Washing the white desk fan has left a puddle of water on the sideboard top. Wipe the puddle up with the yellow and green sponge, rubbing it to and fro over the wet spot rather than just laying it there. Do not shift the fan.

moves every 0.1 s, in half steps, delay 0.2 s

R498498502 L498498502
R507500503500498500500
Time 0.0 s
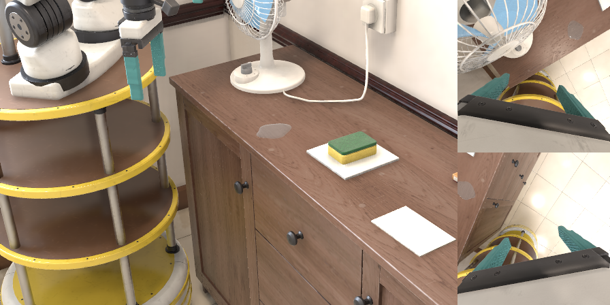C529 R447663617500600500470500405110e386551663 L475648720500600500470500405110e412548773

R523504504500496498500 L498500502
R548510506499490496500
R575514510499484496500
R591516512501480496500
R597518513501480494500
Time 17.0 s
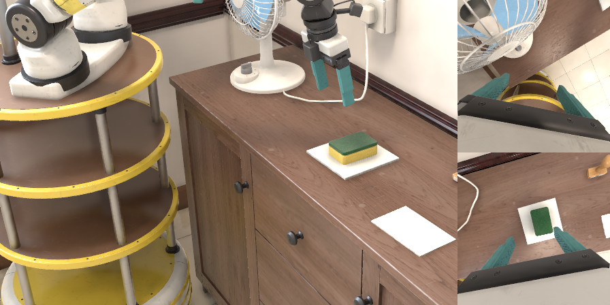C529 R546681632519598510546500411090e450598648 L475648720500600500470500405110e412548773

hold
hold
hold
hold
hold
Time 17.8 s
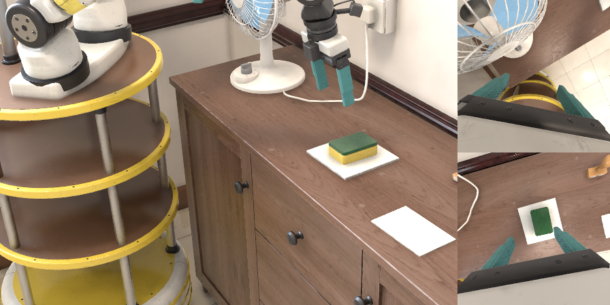C529 R546681632519598510546500411090e450598648 L475648720500600500470500405110e412548773

done
